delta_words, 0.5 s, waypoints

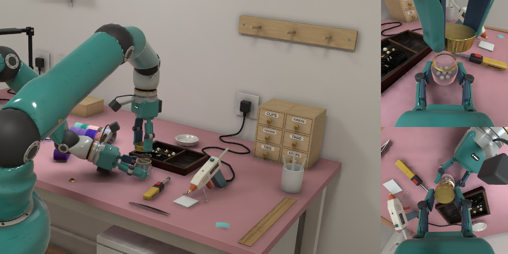R -97 558 1509, -1 100 -1, -56 0 83, 44. L -92 642 1519, 96 29 -2, -2 0 -100, 52. Camera 1413, 2 31 95, 100 -7 0

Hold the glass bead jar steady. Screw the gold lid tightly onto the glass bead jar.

R right 4 down 1 away 11 tipaway 1 close 10 L down 1 tipaway 0 close 9
